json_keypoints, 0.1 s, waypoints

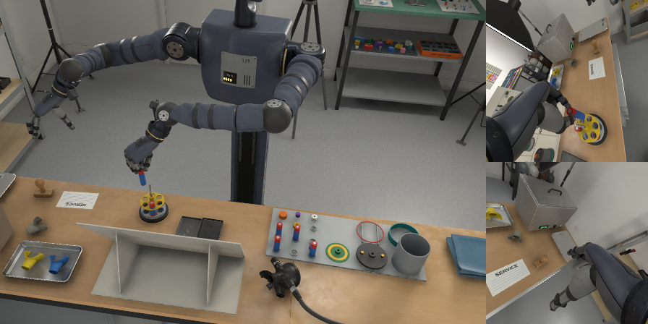R 440 -542 233, 0 0 -100, 64 -76 0, 96, tips 15 -12 123, 21 106 124, 4 106 125, -13 107 122, -28 104 102. L 484 -215 188, 0 0 -100, -64 77 0, 5, tips 16 -33 124, 16 -60 125, 7 -45 62, -10 -43 56, -22 -42 51. Base. Camera 1375 335 1112, -73 -18 -66, -26 96 3
{"right": {"points": [439.4, -542.3, 353.1, 402.1, -498.1, 233.0, 476.9, -586.8, 233.2], "thumb": [14.9, -12.0, 123.1], "index": [21.1, 105.7, 124.2], "middle": [4.0, 106.2, 125.3], "ring": [-12.5, 106.7, 121.6], "little": [-28.1, 104.4, 102.2]}, "left": {"points": [484.6, -215.4, 307.9, 476.3, -205.7, 187.9, 492.1, -224.7, 187.9], "thumb": [16.3, -33.0, 123.6], "index": [16.0, -60.4, 125.2], "middle": [6.7, -45.2, 62.3], "ring": [-10.1, -43.3, 55.5], "little": [-22.0, -42.1, 50.9]}, "base": [0.0, 0.0, 0.000]}

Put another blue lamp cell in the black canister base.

{"right": {"points": [440.7, -541.2, 354.0, 403.4, -497.4, 233.8, 478.2, -586.0, 234.2], "thumb": [14.9, -11.9, 123.1]}, "left": {"points": [484.7, -214.7, 257.9, 479.6, -207.1, 137.8, 492.6, -222.3, 138.0], "thumb": [18.1, -48.9, 117.9], "index": [18.4, -45.0, 120.1], "middle": [6.7, -45.2, 62.2], "ring": [-10.2, -43.6, 55.3], "little": [-21.6, -42.0, 50.9]}}
